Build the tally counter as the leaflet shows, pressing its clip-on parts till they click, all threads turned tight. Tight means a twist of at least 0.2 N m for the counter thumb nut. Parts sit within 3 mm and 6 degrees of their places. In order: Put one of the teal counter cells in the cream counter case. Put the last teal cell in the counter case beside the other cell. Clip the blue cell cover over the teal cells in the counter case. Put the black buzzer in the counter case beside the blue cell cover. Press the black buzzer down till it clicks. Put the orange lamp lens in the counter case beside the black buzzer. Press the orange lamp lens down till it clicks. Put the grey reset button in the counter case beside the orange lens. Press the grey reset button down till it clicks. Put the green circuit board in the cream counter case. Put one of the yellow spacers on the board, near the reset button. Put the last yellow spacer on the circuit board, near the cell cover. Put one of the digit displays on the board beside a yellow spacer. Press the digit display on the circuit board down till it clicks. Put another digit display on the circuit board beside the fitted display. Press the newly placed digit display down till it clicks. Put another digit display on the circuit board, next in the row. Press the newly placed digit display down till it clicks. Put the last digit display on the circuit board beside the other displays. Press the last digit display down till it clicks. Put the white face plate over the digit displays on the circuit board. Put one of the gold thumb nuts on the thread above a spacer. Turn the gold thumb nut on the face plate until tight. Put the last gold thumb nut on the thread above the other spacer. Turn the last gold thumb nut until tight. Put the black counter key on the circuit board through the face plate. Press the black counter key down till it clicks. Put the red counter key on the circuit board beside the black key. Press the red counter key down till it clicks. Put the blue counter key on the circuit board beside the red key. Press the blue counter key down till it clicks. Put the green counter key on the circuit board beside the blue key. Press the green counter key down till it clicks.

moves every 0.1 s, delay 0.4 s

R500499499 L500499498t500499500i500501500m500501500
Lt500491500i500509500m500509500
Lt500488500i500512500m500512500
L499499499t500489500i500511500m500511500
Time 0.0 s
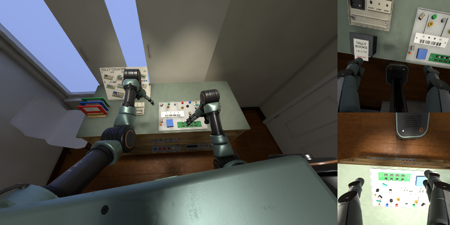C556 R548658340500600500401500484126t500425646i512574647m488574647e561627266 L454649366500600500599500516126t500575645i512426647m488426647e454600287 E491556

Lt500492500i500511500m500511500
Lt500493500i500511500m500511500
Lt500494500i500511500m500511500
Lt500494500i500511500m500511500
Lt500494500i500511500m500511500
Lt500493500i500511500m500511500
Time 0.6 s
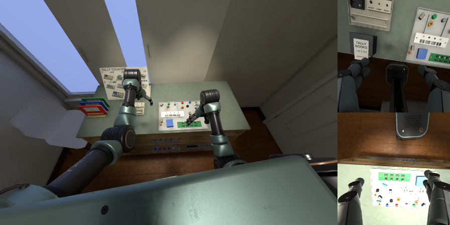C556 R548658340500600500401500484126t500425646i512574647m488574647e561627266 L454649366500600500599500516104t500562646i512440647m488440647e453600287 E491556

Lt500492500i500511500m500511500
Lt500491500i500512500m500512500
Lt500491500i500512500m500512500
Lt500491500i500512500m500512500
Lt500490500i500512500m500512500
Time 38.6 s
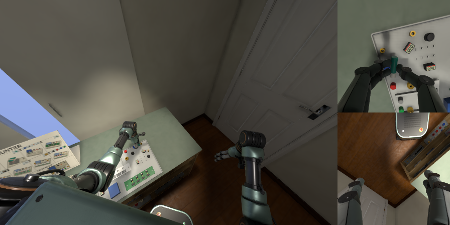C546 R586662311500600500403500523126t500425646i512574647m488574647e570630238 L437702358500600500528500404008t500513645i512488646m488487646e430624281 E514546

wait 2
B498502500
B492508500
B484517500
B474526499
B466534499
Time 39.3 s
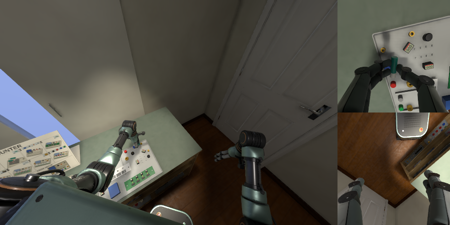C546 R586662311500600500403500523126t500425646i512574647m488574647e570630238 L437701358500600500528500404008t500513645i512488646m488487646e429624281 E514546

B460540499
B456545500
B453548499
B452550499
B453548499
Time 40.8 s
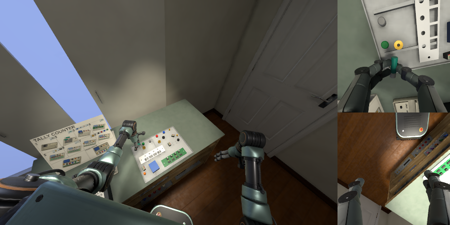C546 R587661312500600500403500523126t500425646i512574647m488574647e573630239 L438701359500600500528500404008t500513645i512488646m488487646e432624283 E514546

hold
hold
hold
hold
hold
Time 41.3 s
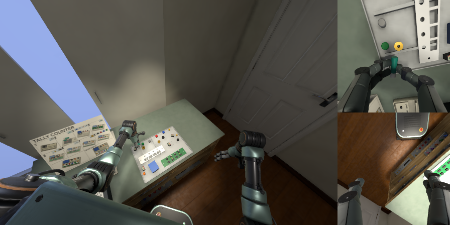C546 R586662311500600500403500523126t500425646i512574647m488574647e570630237 L437701358500600500528500404008t500513645i512488646m488487646e429624281 E514546

hold
L493499494500508500500
L484500489500517500500t500486494
L469502481500530500500
L459503475500541500500
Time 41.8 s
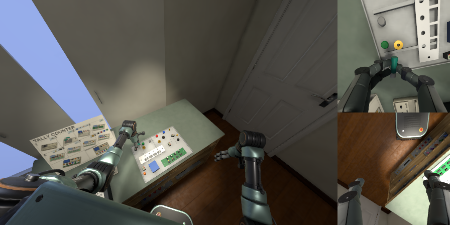C546 R586662311500600500403500523126t500425646i512574647m488574647e570630238 L437701358500600500528500404008t500513645i512488646m488487646e429624281 E514546

L451504469500548500500
L451503469500548499500
L449504469500549500500
L449504468500549500500
L450504468500549500500
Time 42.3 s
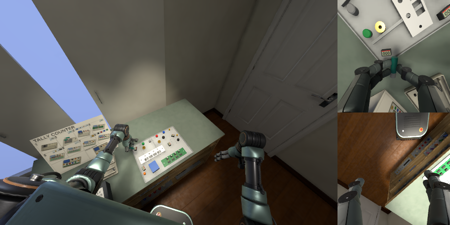C546 R586662311500600500403500523126t500425646i512574647m488574647e570630238 L423703350500600499481499402008t500513645i512488646m488487646e420625274 E514546

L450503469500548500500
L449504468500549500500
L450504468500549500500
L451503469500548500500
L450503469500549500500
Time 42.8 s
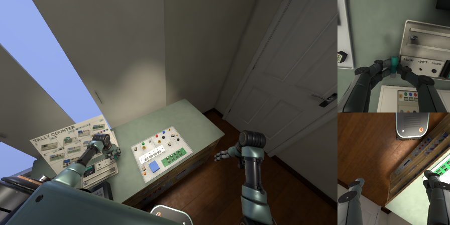C546 R586662311500600500403500523126t500425646i512574647m488574647e570630238 L395705333500600500409500459008t500513645i512488646m488487646e396616259 E514546

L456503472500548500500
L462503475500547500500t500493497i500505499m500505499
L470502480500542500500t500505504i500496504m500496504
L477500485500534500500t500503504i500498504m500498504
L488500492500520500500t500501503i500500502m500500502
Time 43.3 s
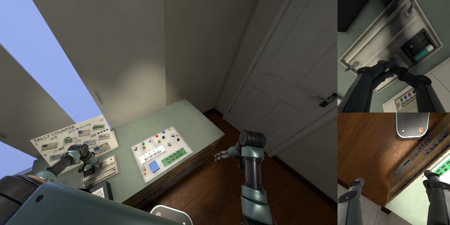C546 R586662311500600500403500523126t500425646i512574647m488574647e571630238 L369708317500600500409500542000t500504642i512496643m488495643e382605252 E514546

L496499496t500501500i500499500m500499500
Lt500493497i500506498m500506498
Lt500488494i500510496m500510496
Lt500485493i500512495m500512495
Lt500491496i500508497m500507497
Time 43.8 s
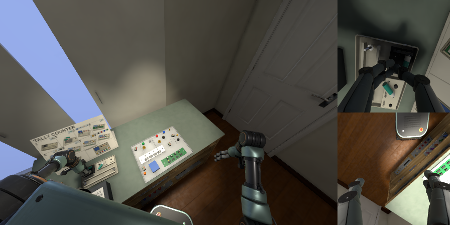C546 R586662311500600500403500523126t500425646i512574647m488574647e571630238 L359709311501600500440501580000t500506645i512494646m488493646e380601252 E514546

Lt500497499i500503499m500502499
L501498499500495500500t500500499i500501499m500500499
L501496499500486500500t500508500i500493500m500493500
L503494500500472500500t500515501i500487501m500487501
L505492502500458500500t500515502i500486501m500486502
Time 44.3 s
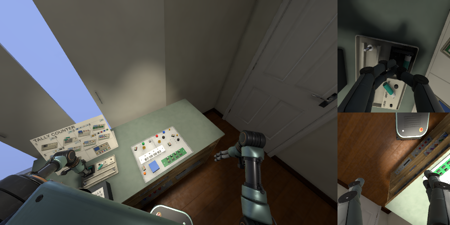C546 R586662311500600500403500523126t500425646i512574647m488574647e570630238 L359709311500600500440501580000t500503644i512496646m488496645e380601251 E514546

L508492503500449500500
L510493504500445500500
L510495504500446500500
L511496505500445500500
L511497506500443500500
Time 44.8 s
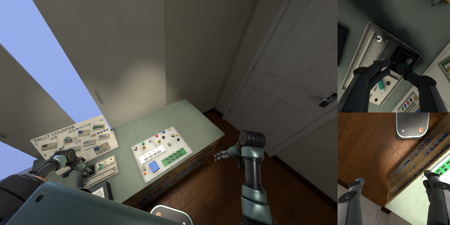C546 R586662311500600500403500523126t500425646i512574647m488574647e571630238 L361706312501600500406501535018t500518646i512483647m488483647e378600251 E514546

L512498506500442500500
L512499506500442501500
L512499505500443500500
L512499505500443500500
L512498505500443500500
